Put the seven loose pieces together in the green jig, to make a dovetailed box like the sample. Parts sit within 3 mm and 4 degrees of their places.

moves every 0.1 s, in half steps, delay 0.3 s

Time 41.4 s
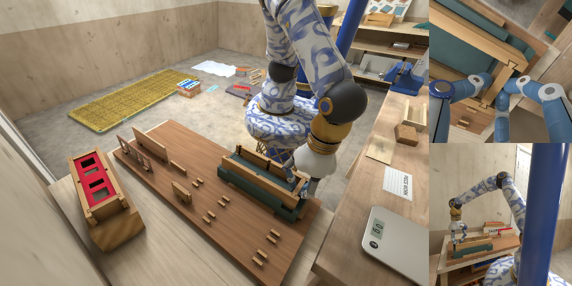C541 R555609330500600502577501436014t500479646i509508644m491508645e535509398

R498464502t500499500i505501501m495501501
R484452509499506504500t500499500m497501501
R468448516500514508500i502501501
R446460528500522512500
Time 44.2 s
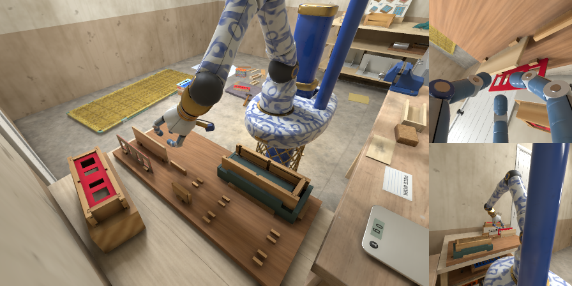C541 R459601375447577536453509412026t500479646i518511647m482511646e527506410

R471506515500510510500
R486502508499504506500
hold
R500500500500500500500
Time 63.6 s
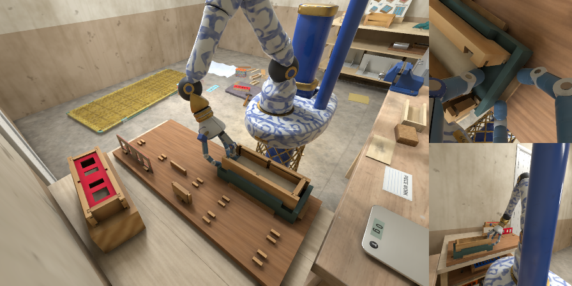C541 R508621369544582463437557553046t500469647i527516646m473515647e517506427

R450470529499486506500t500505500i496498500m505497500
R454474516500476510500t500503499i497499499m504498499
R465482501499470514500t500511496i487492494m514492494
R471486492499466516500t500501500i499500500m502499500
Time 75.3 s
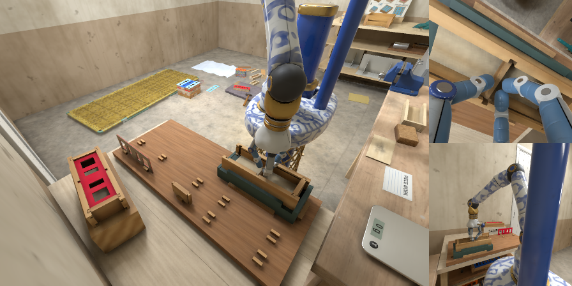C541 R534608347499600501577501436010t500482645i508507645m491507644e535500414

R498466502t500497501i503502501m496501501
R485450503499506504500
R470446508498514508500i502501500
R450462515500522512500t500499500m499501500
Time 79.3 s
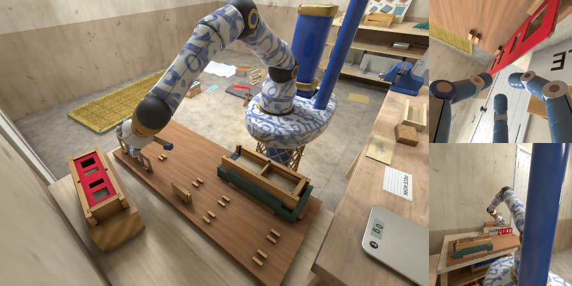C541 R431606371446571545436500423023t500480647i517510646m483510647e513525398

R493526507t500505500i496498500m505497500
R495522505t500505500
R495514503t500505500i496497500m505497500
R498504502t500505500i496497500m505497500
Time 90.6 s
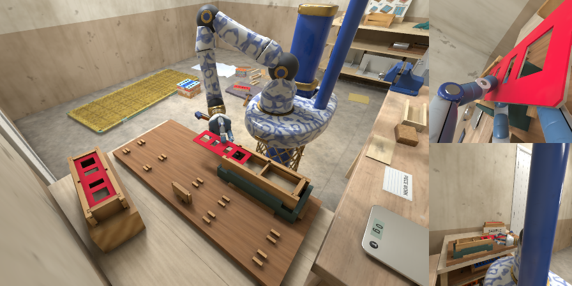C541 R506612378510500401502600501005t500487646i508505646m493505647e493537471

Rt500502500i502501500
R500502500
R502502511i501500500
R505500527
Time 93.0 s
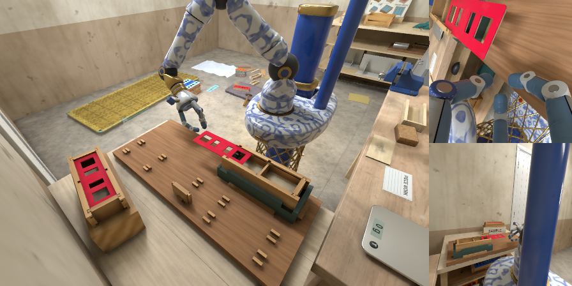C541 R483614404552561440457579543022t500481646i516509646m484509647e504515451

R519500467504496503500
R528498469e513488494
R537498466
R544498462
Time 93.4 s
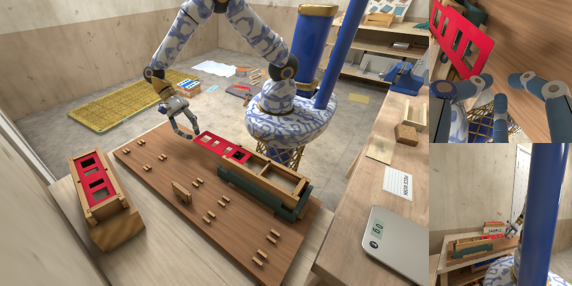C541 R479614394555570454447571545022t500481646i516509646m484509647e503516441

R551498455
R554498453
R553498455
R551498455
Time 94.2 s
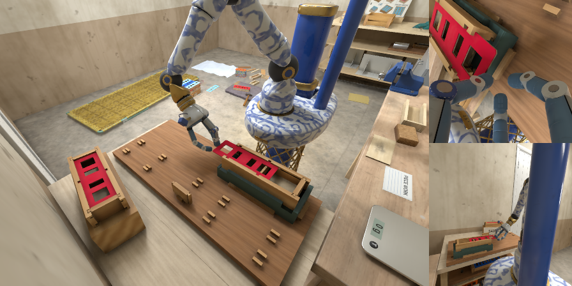C541 R498614377554571454446571546022t500481646i516509646m484509647e510509435

R527498477
R517498485
R510500492
hold
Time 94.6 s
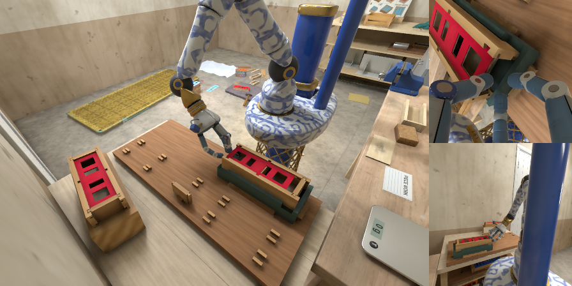C541 R507614369554571455446571546022t500481646i516509646m484509647e513507432

hold
hold
R490490508
R478478518500498502500t500497500i503502500m497501499
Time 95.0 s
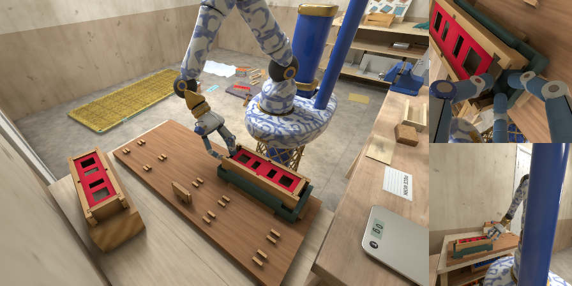C541 R510614367554571454446571546022t500481646i516509646m484509647e514507431

R468468518499492506500t500494500i505503500m495503499
R461466511500484508500m495503500
R464472497500476512500
R469480482499472516500
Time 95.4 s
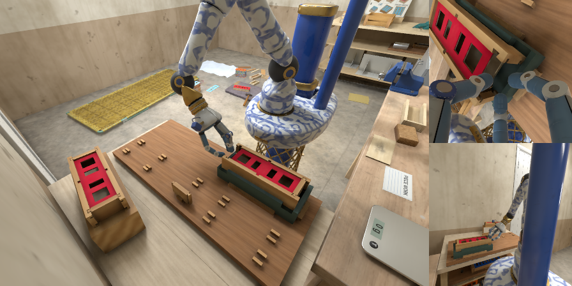C541 R507611370554571455445570545024t500480646i517510646m483510646e515506432

R472484474501468518500
R472484474501468518500
R474484477499468518500
R474486477498468520500
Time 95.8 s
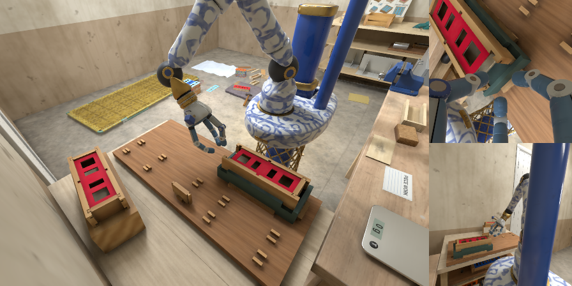C541 R499605368554576464431564533033t500475646i521512646m479512647e515506430

R474488475498470520500
R477492473499470518500
R477494473499470518500
R477494473499468518500
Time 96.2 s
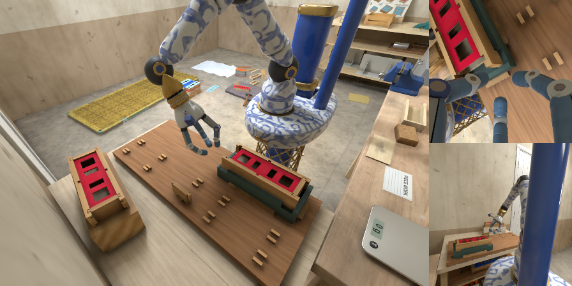C541 R493602363550583476417554514033t500475646i521512646m479512647e514508425

R479498474498468520500
R479500474498470520500
R479502472498470520500
R479506472499468518500
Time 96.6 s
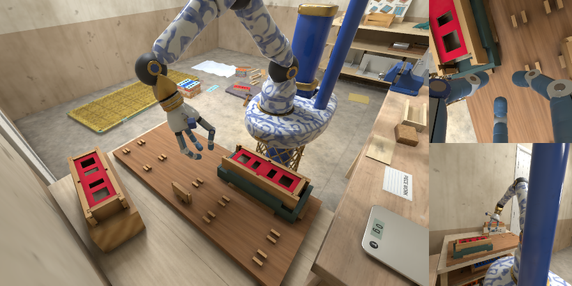C541 R488601357543589486410543493033t500475646i521512646m479512647e513511420

R481506472499468518500
R483508472499470518500
R481508470498470520500
R481508470498468520500
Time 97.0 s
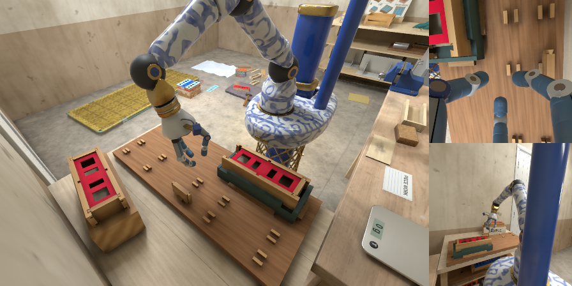C541 R483602351533594493409530471033t500475646i521512646m479512647e513514414

R481508472498468520500
R481508472498470520500e499512482
R481508472500470520500e499512482
R481508472499470518500
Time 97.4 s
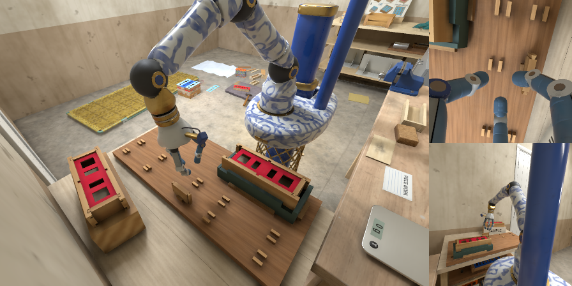C541 R479604345521598498415517450033t500475646i521512646m479512647e513517409

R483506474499472518500
R488508479499476514500
R491504484500482512500
R492502488498488508500
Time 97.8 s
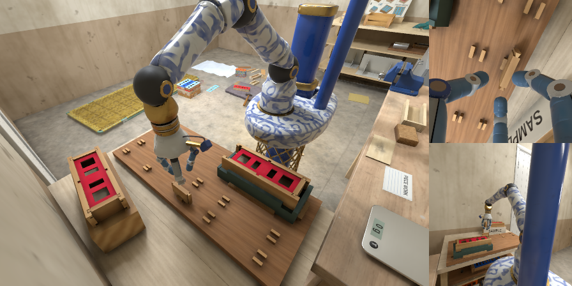C541 R475606339508600500427506432033t500475646i521512646m479512647e513519405

hold
hold
hold
R500514500
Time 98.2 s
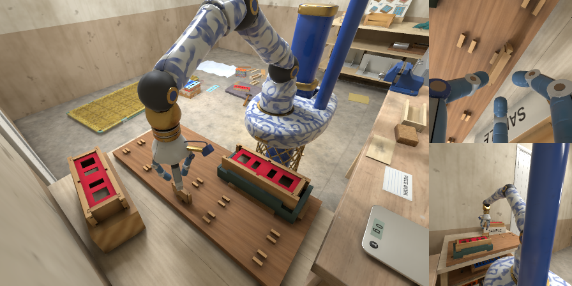C541 R473607336500600500436500423033t500475646i521512646m479512647e514520402

R500530498
R500542498
R500546498t500502500i498499500m503498500
R500540500t500504500i496498500m504497500
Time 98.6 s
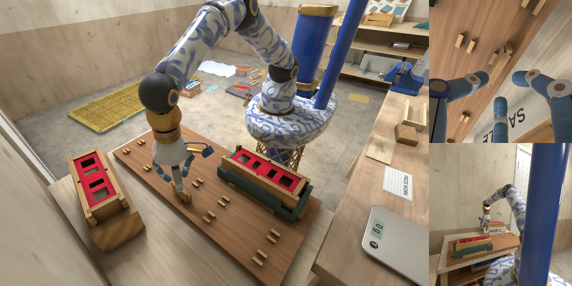C541 R473609336500600500436500423033t500475646i521512646m479512647e513521402

R500528500m505497500
R502514500t500504500i496498500m505497500
Rt500504500i496498500m505497500
Rt500504501i496497500m505497500
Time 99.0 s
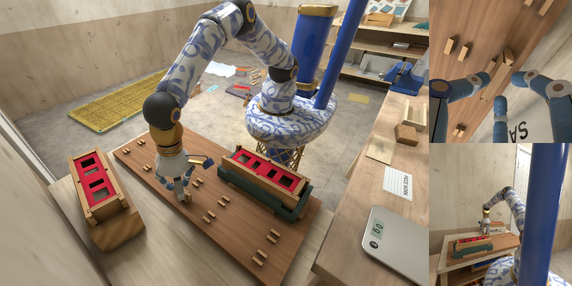C541 R473618336500600500436500424028t500478646i519511646m481511647e512524400

Rt500504500i496497500m505497499
Rt500499500i496497500m501500499
Ri496497500
Ri495497500
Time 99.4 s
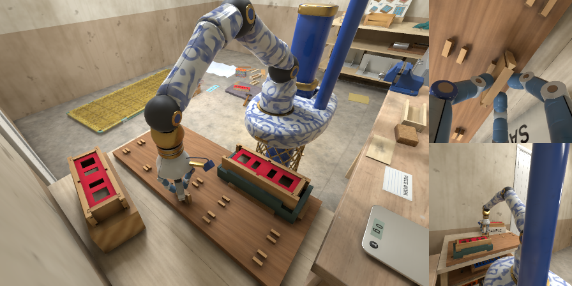C541 R473619336500600500436500424018t500482647i515509647m486508647e512524400

Ri495497500
Ri495497500
Rt500506498i494496496m506496497
Rt500516492i483490487m517490489
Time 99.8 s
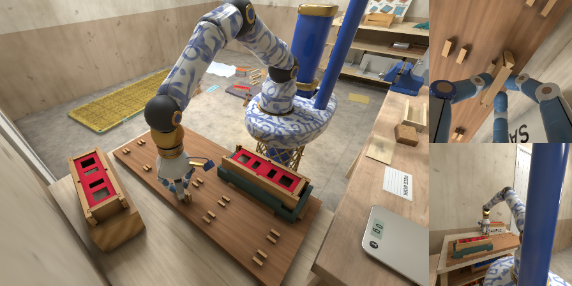C541 R473619336500600500436500424016t500480647i511506647m487508646e512524400

Rt500525486i475484477m526484480
Rt500525485i477483478
Rt500524486i478483480m522486482
Ri479483481
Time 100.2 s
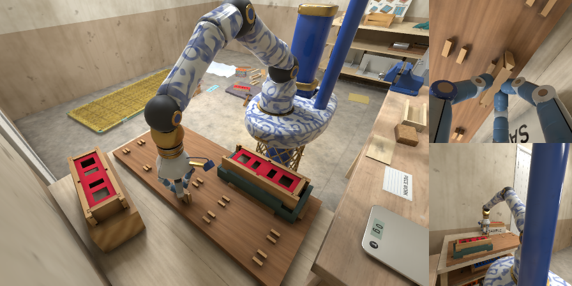C541 R473619336500600500436500424007t500482646i505505644m493506643e512524400

hold
hold
R500482500
R500464502
R507444505498506502500i480482481
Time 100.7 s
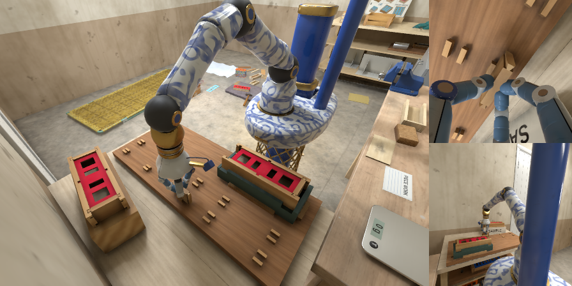C541 R473619336500600500436500424005t500483645i504505644m494505642e512524400

R514434511500516500500i476484479
R523438517500526500500
R530454522500532500500
R532464524500536500500
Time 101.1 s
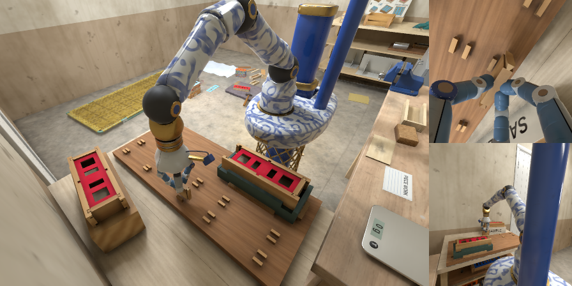C541 R473612336500600499434499424005t500483645i505505644m494505642e513521402

R532468524500538498500t500523487
R532472524500538498500
R532476524502538498500
R532478524502536498500
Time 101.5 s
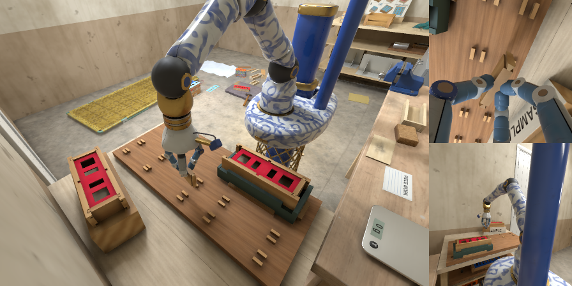C541 R479602340499600499419499441005t500483645i504505644m494505642e520512407

R532482524500536500500
R532486524500536500500
R532490524500536498500
R530492522500536498500
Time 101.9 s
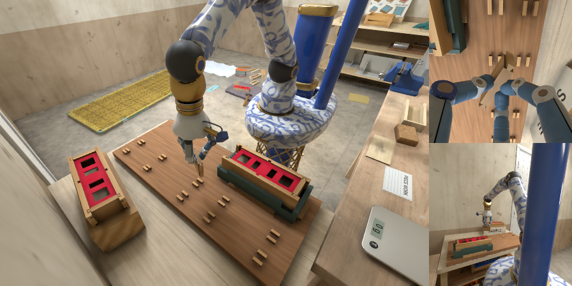C541 R486596346500600500406500466005t500483645i504505644m494505642e527506411

R532496524500536500500
R532498522500536500500
R532500522500536498500
R530502524500536498500
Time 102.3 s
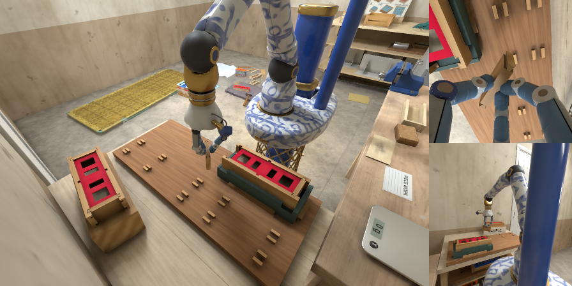C541 R492594351500600499400500492005t500483645i504505644m494505642e534500415

R532504524500536498500
R532504524500536500500
R530502522502536500500
R532502522502536498500
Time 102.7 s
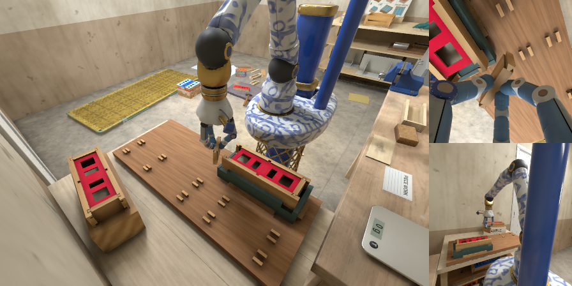C541 R499594356500600499402500519005t500483645i504505644m494505642e540497419

R530504524500536498500
R526502521500532500500
R525502517500526500500
R518502512500520500500
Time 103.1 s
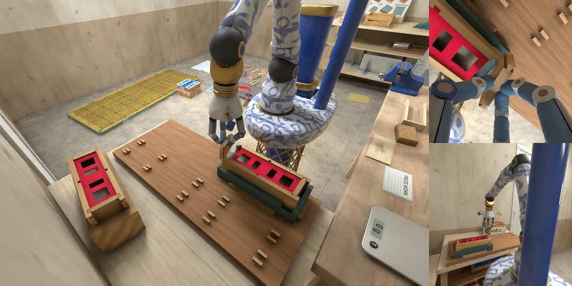C541 R506595361500600499411500545005t500483645i504505644m494505642e545494422

R511500508500514498500
R505500505
hold
hold
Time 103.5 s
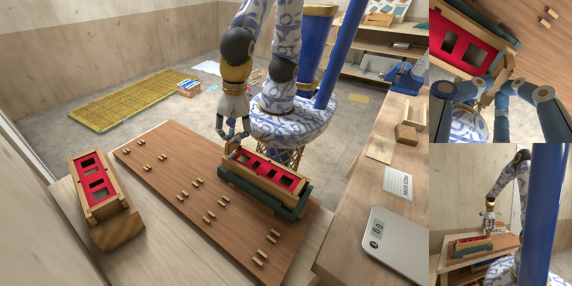C541 R511596365500600499421500562005t500483645i504505644m494505642e549493426

hold
R500500500
R498504498
R499506496502500498500
R499508494503498496500
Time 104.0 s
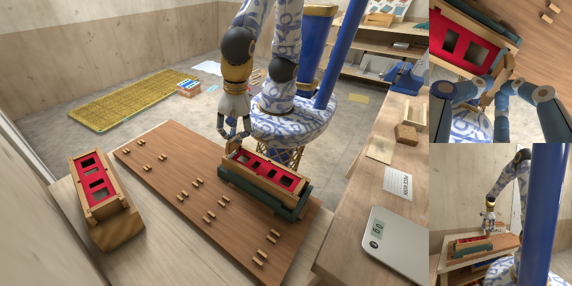C541 R512596366501600499423501564005t500483645i504505644m494505642e549493426

R499508496
R498508498
R500510500
R500510500
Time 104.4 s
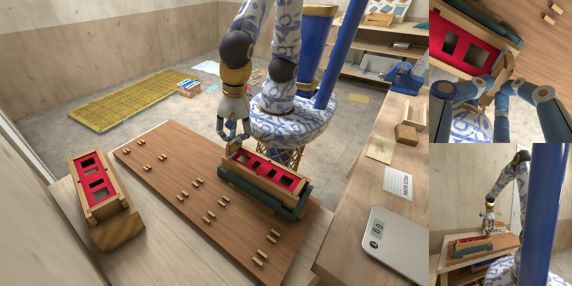C541 R511597365502600501423501563005t500483645i504505644m494505642e548493424

R500512500
R500500500
hold
hold
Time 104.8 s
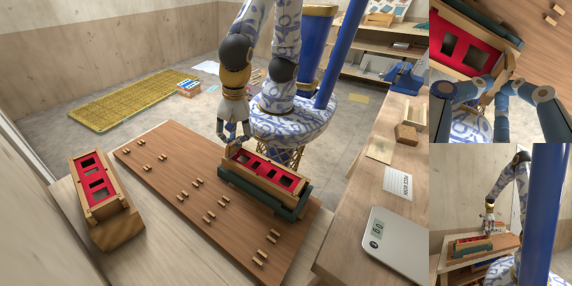C541 R511599365502600500423501563005t500483645i504505644m494505642e547494423

R500500500
hold
hold
hold
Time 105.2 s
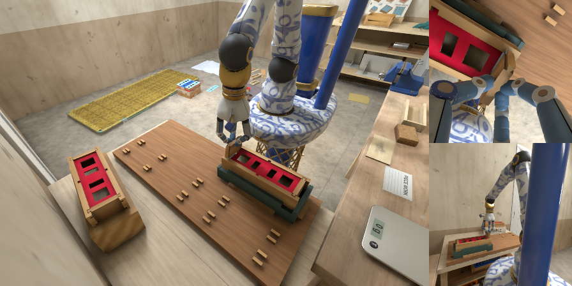C541 R511599365502600500423501563005t500483645i504505644m494505642e547494424

R500498498500498498500
R500498498503498496500
R500498498505500497500
R498500498505500497500
R498504500505500497500
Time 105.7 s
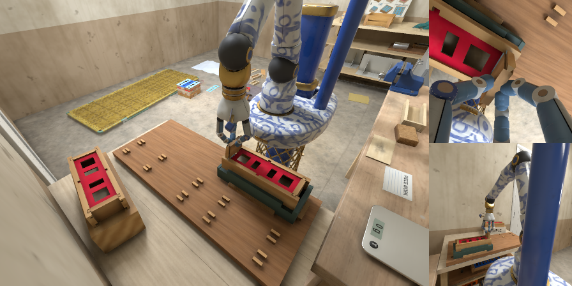C541 R512598365503600501422502563005t500483645i504505644m494505642e547494423

R498508500503500496500
R498510500
R500500500500500500500
hold
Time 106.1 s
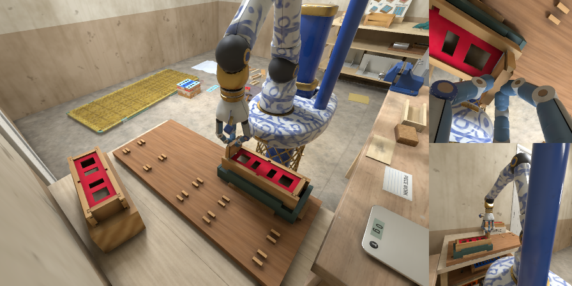C541 R511599364505600504422502563005t500483645i504505644m494505642e546494422

hold
hold
hold
hold
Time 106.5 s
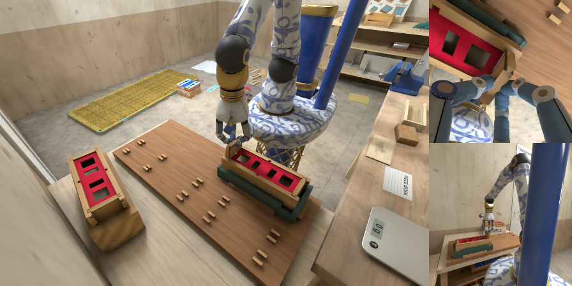C541 R512599365506600504422502563005t500483645i504505644m494505642e545495421

R498498498500502498500
R496494497503502496500
R498494500503502496500
R498496500505500497500
R500498500505500495500
R500500498505500495500
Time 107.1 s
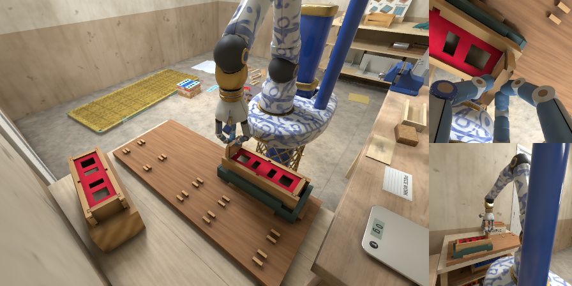C541 R511598364507600505423502563005t500483645i504505644m494505642e545495421

R500500500
hold
hold
hold
